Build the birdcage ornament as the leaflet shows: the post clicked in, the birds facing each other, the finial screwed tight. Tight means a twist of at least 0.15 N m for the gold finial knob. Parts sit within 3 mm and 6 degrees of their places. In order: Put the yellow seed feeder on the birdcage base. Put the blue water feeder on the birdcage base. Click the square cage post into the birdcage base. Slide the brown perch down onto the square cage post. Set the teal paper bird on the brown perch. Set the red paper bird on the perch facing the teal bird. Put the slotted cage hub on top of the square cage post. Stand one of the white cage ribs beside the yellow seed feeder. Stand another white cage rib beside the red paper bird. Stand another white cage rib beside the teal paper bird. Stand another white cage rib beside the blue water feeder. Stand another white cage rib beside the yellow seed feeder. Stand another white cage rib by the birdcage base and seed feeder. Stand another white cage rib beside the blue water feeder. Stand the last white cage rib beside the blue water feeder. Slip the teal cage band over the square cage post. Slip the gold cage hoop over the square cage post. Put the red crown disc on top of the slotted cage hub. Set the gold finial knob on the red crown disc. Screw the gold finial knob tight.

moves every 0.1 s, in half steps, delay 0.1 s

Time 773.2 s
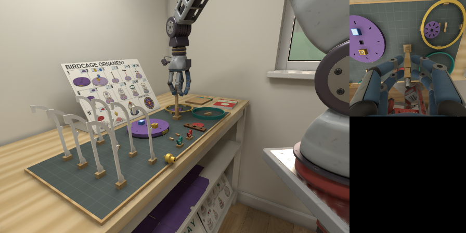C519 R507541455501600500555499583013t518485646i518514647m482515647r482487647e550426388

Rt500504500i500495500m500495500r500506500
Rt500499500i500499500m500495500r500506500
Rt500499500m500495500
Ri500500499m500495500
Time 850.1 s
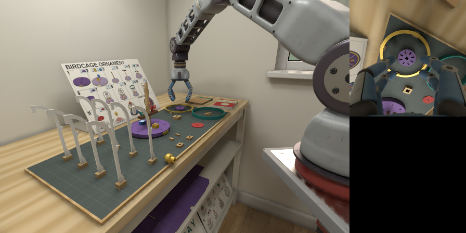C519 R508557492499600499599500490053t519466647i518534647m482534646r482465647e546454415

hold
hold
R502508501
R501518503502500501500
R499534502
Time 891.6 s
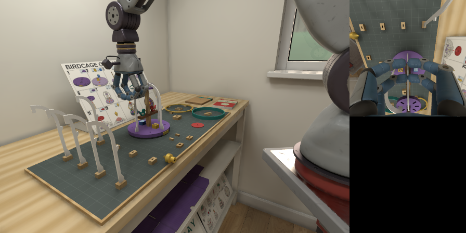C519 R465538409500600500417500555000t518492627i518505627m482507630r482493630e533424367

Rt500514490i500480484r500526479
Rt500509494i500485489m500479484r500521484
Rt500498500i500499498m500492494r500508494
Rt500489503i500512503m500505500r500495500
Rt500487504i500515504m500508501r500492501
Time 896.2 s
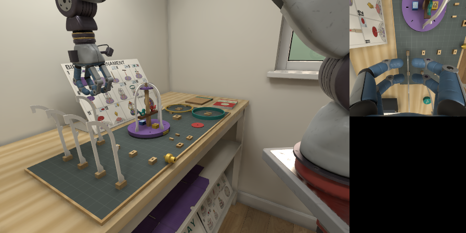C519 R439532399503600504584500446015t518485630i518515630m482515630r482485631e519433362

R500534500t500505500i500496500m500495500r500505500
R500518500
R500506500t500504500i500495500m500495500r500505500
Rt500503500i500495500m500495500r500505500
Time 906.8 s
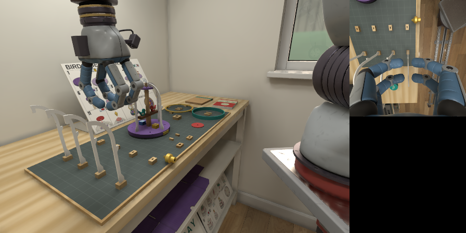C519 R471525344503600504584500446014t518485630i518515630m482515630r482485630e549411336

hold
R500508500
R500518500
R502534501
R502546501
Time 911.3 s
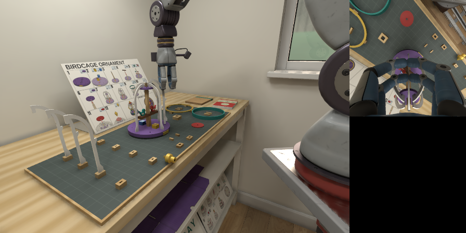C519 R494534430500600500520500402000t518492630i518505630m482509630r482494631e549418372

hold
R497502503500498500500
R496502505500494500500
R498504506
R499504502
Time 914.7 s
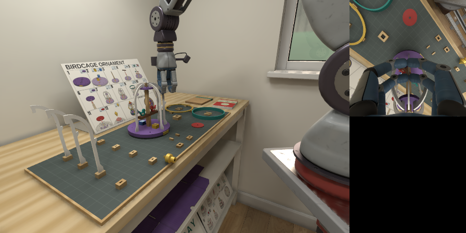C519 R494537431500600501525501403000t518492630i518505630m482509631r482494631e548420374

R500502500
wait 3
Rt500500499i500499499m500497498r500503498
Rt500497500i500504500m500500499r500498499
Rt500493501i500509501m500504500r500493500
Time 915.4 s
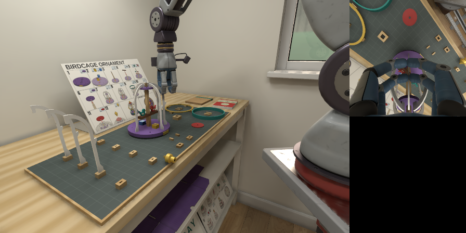C519 R494538431500600500525501403000t518492630i518506630m482509631r482494631e547420374

Rt500493501i500510501m500506500r500492500
R500498500r500493500
hold
Ri500501500
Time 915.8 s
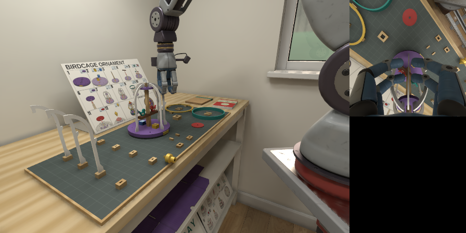C519 R494538431500600500525501403014t518485631i518515631m482514630r482486631e547420374

hold
Rt500501500
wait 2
R506494502
R512484502
R516468497
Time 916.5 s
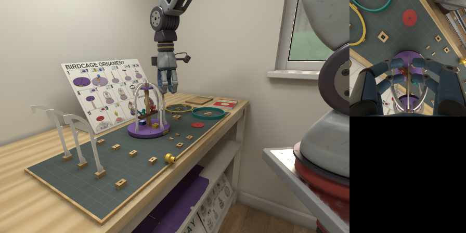C519 R495537431500600500525501403014t518485631i518516631m482515630r482485630e548420374

R514456488
R500450466
R483454442
R461464417498498499500
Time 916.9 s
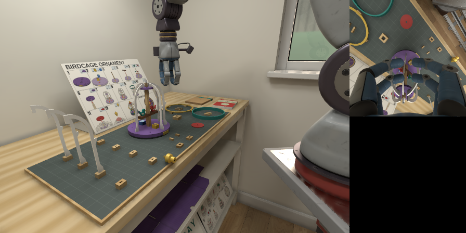C519 R496528426500600501525501403014t518485631i518516631m482515630r482485630e552416369

R446474404498494499500
R436480396500480500500
R437486392501462498500
R437492392499440496500
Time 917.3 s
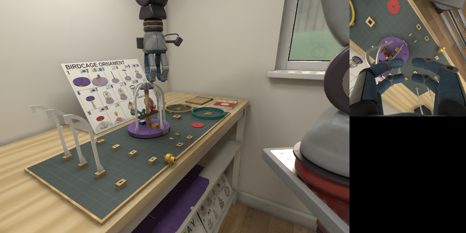C519 R483522403500600501538501408014t518485631i518516631m482515630r482485630e552412356

R435498394502424494500
R435500394502424494500
R435504392501436496500
R437508392501460498500
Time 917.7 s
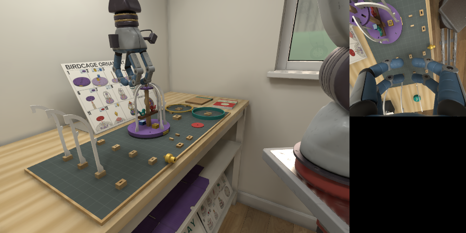C519 R472522384504600504575500434014t518485631i518516631m482515630r482485630e547413351

R437512394500480500500
R441514402
R447512414499498502500
R463508436
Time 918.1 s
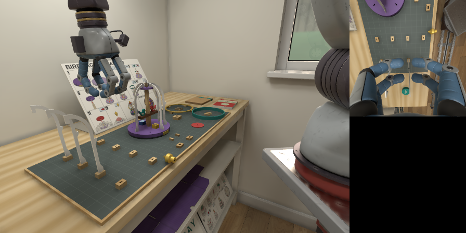C519 R459524362504600505584499445014t518485631i518516631m482515630r482485630e540415344

R475506459
R490504480
hold
R500498500
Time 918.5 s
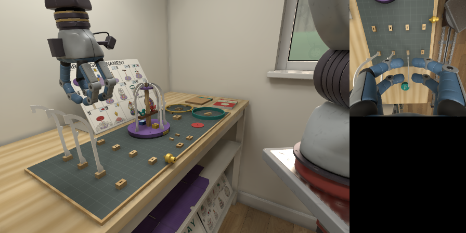C519 R455525355503600505584500445014t518485631i518516631m482515630r482485630e536417340

hold
R500502500
R500508500
R500518500
R500534500
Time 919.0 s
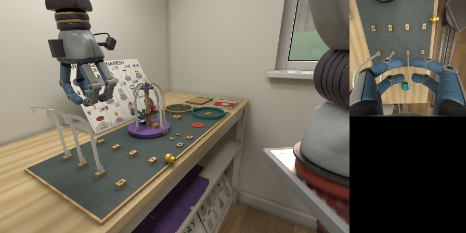C519 R455526355503600505584500445014t518485631i518516631m482515630r482485630e535417340

R502546501
R502550501
R500546500t500502500i500498500m500498500r500502500
R500532500t500505500i500495500m500495500r500505500
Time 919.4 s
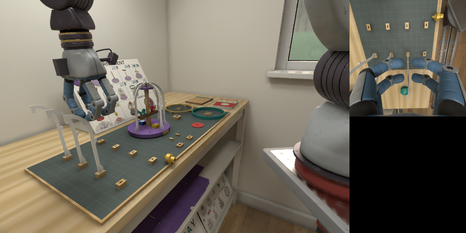C519 R455535355503600504584500445014t518485631i518516631m482515630r482485630e532419341

R500518500i500495500
R500506500t500504500i500495500m500495500r500505500
Rt500503500i500494500m500495500r500505500
Rt500503500i500495500m500495500r500505500
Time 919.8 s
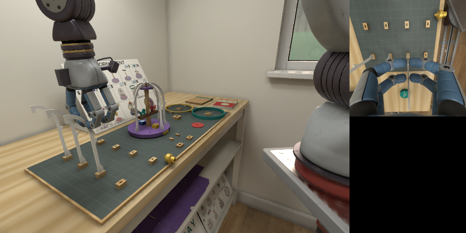C519 R455539355503600504584500445004t518491631i518510631m482510631r482490631e529420341

R500500500t500504500i500495500m500495500r500505500
Rt500500499i500499499m500499499r500501499
R500496500t500503497i500492495m500492495r500508495
R500488500t500500498i500497497m500497497r500503497
R500474500500508500500t500507495i500488492m500487492r500513492
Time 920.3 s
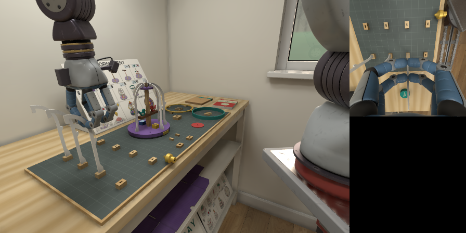C519 R455539355503600504584500445000t518493630i518506630m482508631r482492631e530420341

R501462503500520500500t500504497i500493495m500492495r500508495
R508456515498540499500t500501500i500499500m500497499r500503499
R515456532497562501500t500499500
R524466556499584502500i500500499
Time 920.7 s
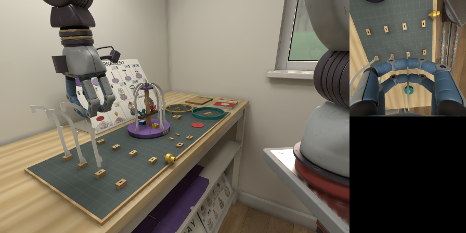C519 R456532356503600504575500434000t518493629i518505629m482507630r482493630e533418341

R534480571499598502500i500499499m500497498r500503498
R540492586499604502500
R543496591499604502500t500502500
R544500593499604502500i500498499
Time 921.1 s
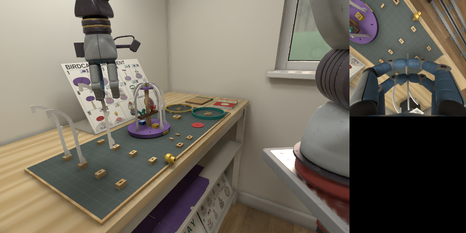C519 R462527370503600500519500402000t518492630i518505630m482508631r482492631e539416347

R544500593501604503500t500504498i500495497m500494496r500506496
R544500593502604501500t500501499i500498499m500497498r500503498
R545502592502604501500
R541508584502602501500m500497499r500503499
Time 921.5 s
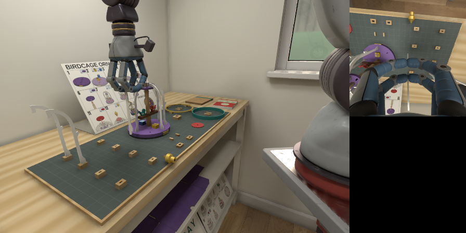C519 R471527389501600499447499415000t518493630i518505629m482507630r482493630e544415354

R535514574502594501500
R526524556503576499500
R518528537503556499500
R507526517502534501500
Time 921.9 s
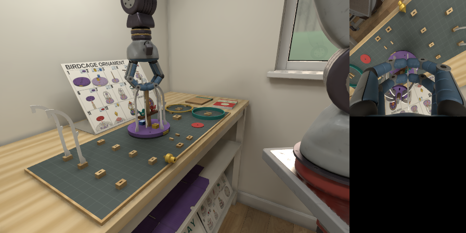C519 R478529405500600499406499466000t518492630i518505630m482508630r482492630e545416360

R503518505502516501500
hold
hold
hold
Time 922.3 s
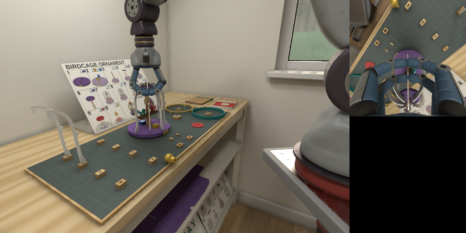C519 R479534407500600500402500481000t518492630i518505630m482508630r482492630e544417362

hold
hold
R498502499500502500500
R496502499
R498504499500502500500
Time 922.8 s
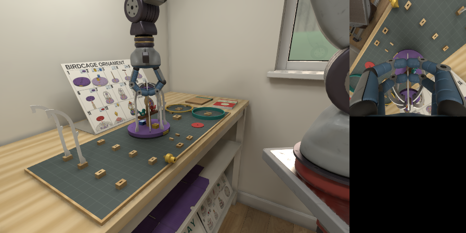C519 R479534407500600500402500482000t518492630i518505630m482508630r482492630e544417362

R500506500
R500510500
R500510500
hold
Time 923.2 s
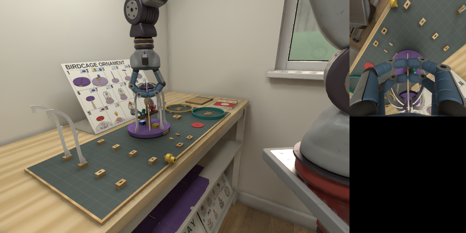C519 R479535407500600500402500482000t518492630i518505630m482508630r482492630e543417363

hold
R500500500
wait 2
R500504500
R500508500
R500510500
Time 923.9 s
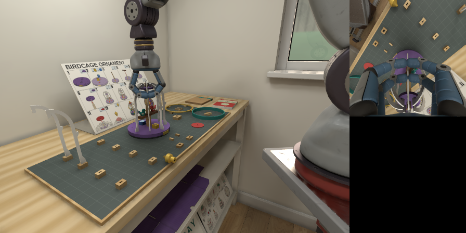C519 R479536407500600500402500482000t518492630i518505630m482508630r482492630e543418363

R500510500
hold
R500504500
hold
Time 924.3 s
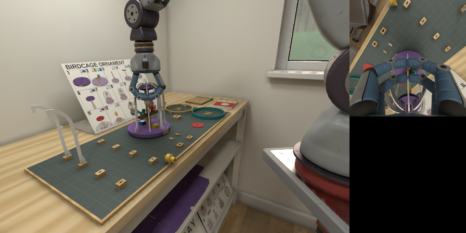C519 R479537407500600500402500482000t518492630i518505630m482508630r482492630e542418363

hold
R500496500
R500490500
hold
R500496500
hold
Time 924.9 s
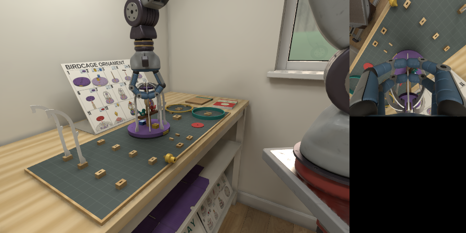C519 R479536407500600500402500482000t518492630i518505630m482508631r482492630e543418363

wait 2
R500504500
R500506500500502500500
R500508500
R500508500
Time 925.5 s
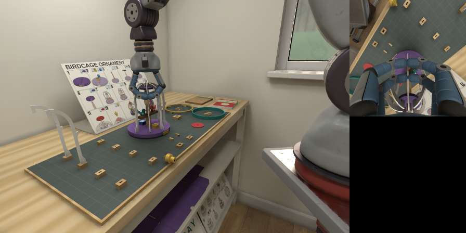C519 R479537407500600500401500483000t518492630i518505630m482508631r482492630e542418363

R500508500
hold
R500500500
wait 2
Rt500499500i500501500m500499499r500500499
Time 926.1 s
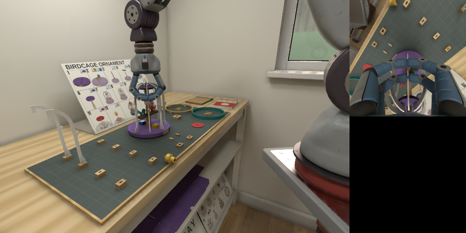C519 R479538407500600500401500483000t518492630i518505630m482508631r482492630e542418363

Rt500496501i500506501m500504500r500496500
Rt500493501i500509501m500507500r500493500
Rm500507500
hold
Rm500502500
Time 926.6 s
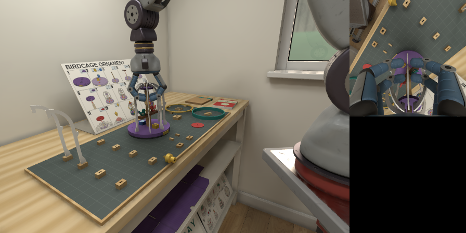C519 R479538407500600500401500483012t518485631i518513631m482514630r482486630e542418363

Ri500501500
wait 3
R502492494
R502482488
R500468475500492500500
R492458464500480500500
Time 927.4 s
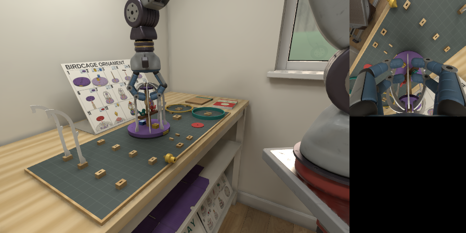C519 R479535405500600500402500483014t518485631i518515631m482515630r482485631e544417361

R479458454498456499500
R462468448498432499500
R448480446498410499500
R440490444498398499500
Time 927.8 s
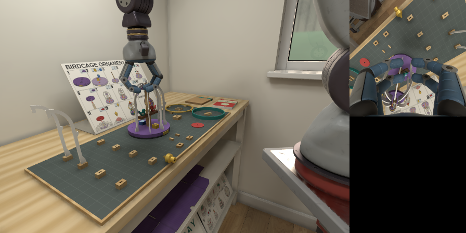C519 R475528397500600500411500455014t518485631i518515631m482515630r482485631e545415357

R434496444497392497500
R434496444499388497500
R432498443499388497500
R434496444499388497500
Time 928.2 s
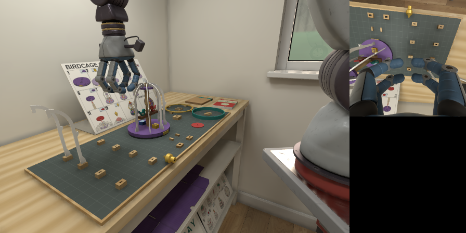C519 R460527383502600500476500403014t518485631i518515631m482515630r482485631e535419352

R434496444499390497500
R436496444501390498500
R439498447503396499500
R446498452501408498500
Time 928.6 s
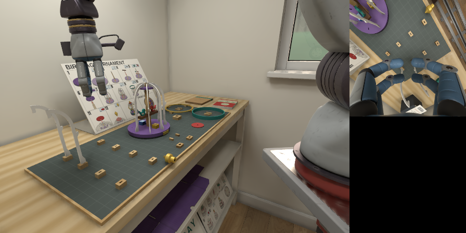C519 R449526373504600502543500410014t518485631i518515631m482515630r482485631e529422349

R461496465500432500500
R474500477500456500500
R487498489500478500500
R495500496500492500500
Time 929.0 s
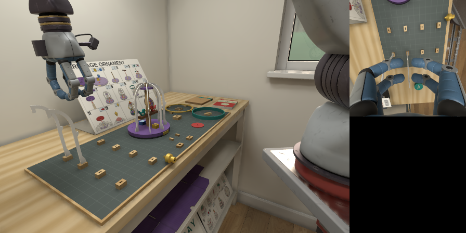C519 R440525365503600505582500443014t518485631i518515631m482515630r482485631e524425346

hold
hold
R500510500
R502520501
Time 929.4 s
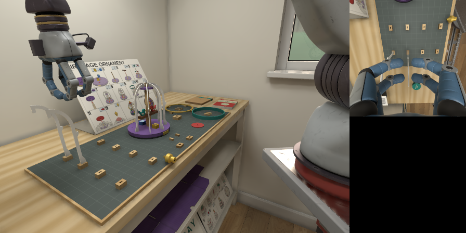C519 R439525365503600505584500446014t518485631i518515631m482515630r482485631e523425345

R502536501499500502500
R504546501
R502552501
R500546500t500502500i500498500m500498500r500502500
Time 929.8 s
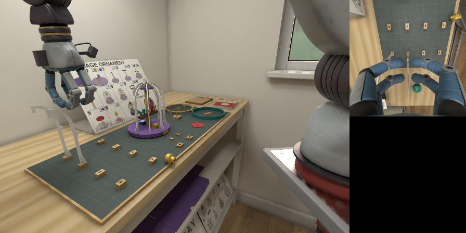C519 R440532365502600505584500446014t518485631i518515631m482515630r482485631e522426346

R500532500t500506500i500495500m500495500r500505500
R500518500
R500508500t500504500i500495500m500495500r500505500
Rt500504500i500495500m500495500r500505500
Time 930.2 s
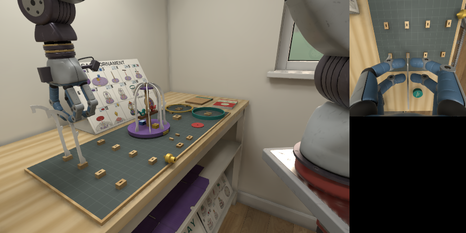C519 R440539365502600505584501446006t518490631i518511631m482512631r482489631e519428346

Ri500495500m500495500r500505500
Rt500504500i500495500m500495500r500505500
R500498500t500502498i500496497m500496497r500505497
R500494500t500508493i500487490m500486490r500514490
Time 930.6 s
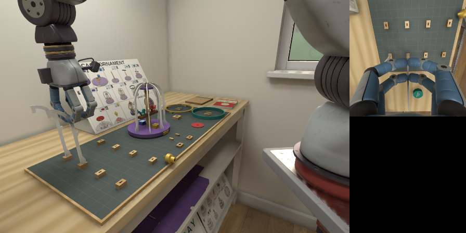C519 R440539365502600505584501446000t518493631i518507631m482508631r482492631e519429346

R500488500t500504495i500491493m500491493r500510493
R500476500500508500500t500500499i500499499m500497498r500503498
R499466502500520500500t500499500r500502498
R502458507500544500500t500499500i500501500
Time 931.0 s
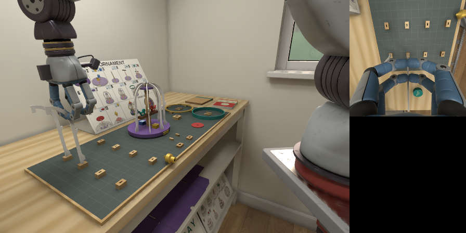C519 R440537365502600505583501444000t518493629i518505629m482508630r482493630e520428346

R504458514500566500500i500499500
R509466526497586501500m500497499
R511478539497598501500t500507495i500489493m500488492r500513492
R515488553499606502500t500515490i500479484m500478483r500522483
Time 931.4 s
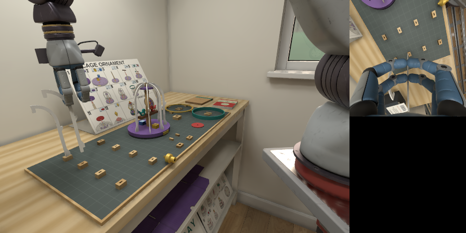C519 R441529367503600503552501415000t518492630i518506630m482508630r482492630e523426347

R517496558500606500500t500516489i500478482m500476481r500525481
R520500563500606500500t501510493i500484488m500480486r500520486
R518502562500606500500t501506496i500490493m500485491r500515491
R518500562502606501500t500501498i500496497m500491495r500509495
